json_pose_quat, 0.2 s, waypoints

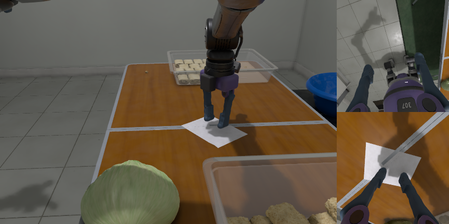R 272 -633 39, 0 0 -100, -83 -55 0, 33. L 524 -9 286, 0 0 -100, 0 -100 0, 100. Camera -367 -487 370, 90 -4 -44, -5 -100 -2
{"right": {"position": [0.272, -0.633, 0.039], "rotation": [0.001, 0.881, -0.473, -0.001], "gripper": 0.033}, "left": {"position": [0.524, -0.009, 0.286], "rotation": [0.000, 1.000, 0.000, 0.001], "gripper": 0.100}}

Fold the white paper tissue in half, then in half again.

{"right": {"position": [0.277, -0.633, 0.029], "rotation": [-0.002, 0.883, -0.468, -0.001]}}
